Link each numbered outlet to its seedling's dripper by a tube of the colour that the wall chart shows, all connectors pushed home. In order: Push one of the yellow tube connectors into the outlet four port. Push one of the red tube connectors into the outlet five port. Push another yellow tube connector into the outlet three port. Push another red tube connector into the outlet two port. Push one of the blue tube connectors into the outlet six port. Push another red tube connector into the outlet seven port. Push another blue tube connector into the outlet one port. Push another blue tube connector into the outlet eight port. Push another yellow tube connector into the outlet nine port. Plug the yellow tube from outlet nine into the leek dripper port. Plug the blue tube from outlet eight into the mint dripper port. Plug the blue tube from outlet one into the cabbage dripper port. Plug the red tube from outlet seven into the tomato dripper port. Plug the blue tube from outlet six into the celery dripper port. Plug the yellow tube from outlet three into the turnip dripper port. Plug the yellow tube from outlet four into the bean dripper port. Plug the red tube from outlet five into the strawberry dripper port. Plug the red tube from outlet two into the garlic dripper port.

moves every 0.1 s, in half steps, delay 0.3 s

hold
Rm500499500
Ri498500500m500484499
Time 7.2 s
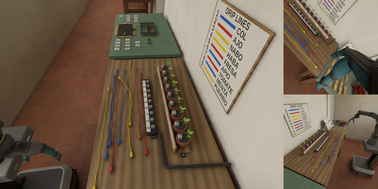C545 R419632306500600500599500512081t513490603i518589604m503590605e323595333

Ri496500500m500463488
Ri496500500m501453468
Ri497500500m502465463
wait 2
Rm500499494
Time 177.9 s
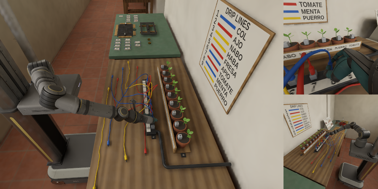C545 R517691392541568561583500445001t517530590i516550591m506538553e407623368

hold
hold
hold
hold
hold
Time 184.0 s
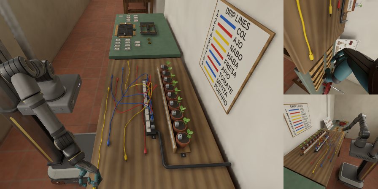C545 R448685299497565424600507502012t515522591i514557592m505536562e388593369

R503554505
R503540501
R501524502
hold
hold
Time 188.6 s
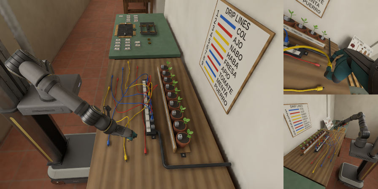C545 R489668348519596520592489462002t514529590i519548592m506538553e393588375

R566510575543514485500
R568514578543514485500t503510496i498489493
R575524583541514486500
R579536580538514486500
R572558570527510490500
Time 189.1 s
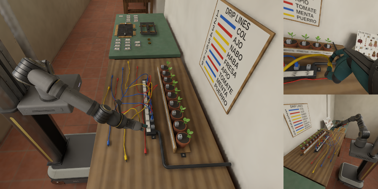C545 R502669365532583546586494450001t514529589i519548592m506538553e398595372

R559574553
R539574532
R520564516500500500500
R506540506
Rt502507497i501492496
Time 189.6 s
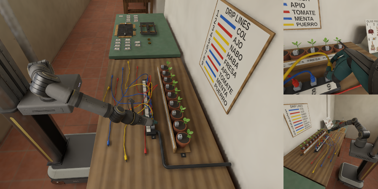C545 R516680378540571558583499444002t515528590i516549592m506538553e407611370

Rt502504498i501495497
hold
Ri501495497
hold
hold
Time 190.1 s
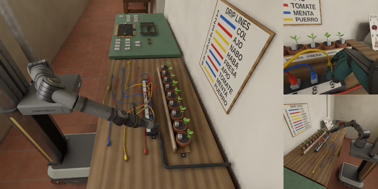C545 R517685379540571558583499444003t517528590i516548591m506538553e408615370

hold
hold
hold
hold
hold
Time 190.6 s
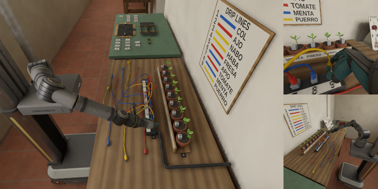C545 R517685379540571558583499444003t517527590i516548591m506538553e408615370

hold
hold
hold
R500510500503500493500
R501516497504500488500
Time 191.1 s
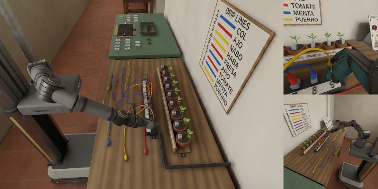C545 R517685379540571558583499444003t517527590i516548591m506538553e408615370

R500518496504500488500
R500514496
R500512500
R500512500
Rt499505498
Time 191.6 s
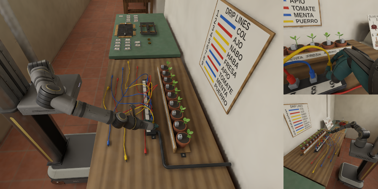C545 R517688379544568559583495444003t517527590i516548591m506538553e405622366

Rt499506498i501494497
Rt499507497i501493496
Rt499509497i501492496
Rt499510496i501491495
Rt499511495i501490494
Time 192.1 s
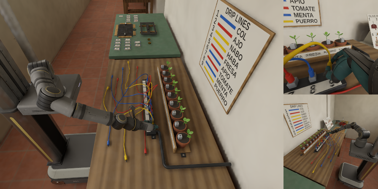C545 R517689378544568559583495444003t517527590i516548591m506538553e405624366

Ri502489494
hold
hold
hold
hold
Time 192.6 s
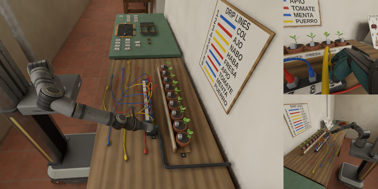C545 R517689379544568559583495444003t517527590i517548591m506538553e405624366

hold
hold
hold
hold
hold
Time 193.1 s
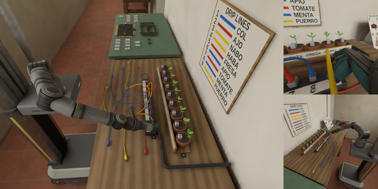C545 R517689379544568559583495444003t517527590i518548591m506538553e405624366

R503508501501500502500t500514493i500488492
R503512501499500503500t501519489i501484488
R503514501498500504500i502483488
R501516502496500505500
R498518504494504501500
